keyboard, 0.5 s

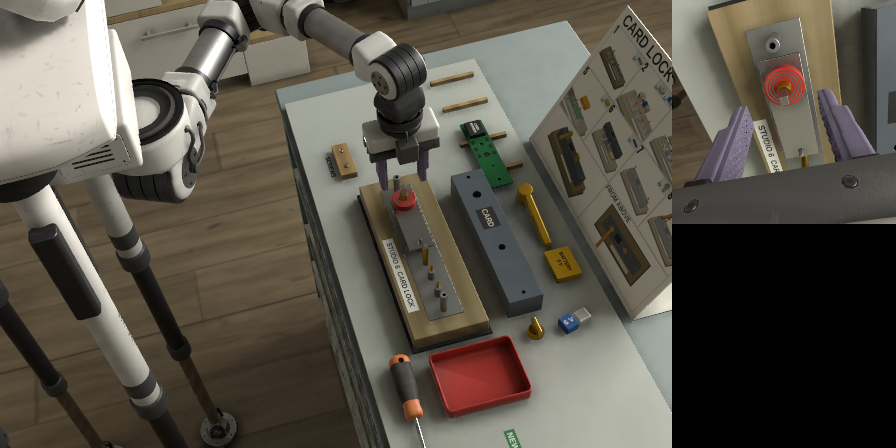R 9 1028 941, -1 100 1, 97 0 24, 53. Base. Camera 2013, -7 77 64, 100 10 0

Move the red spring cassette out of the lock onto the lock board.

> f32
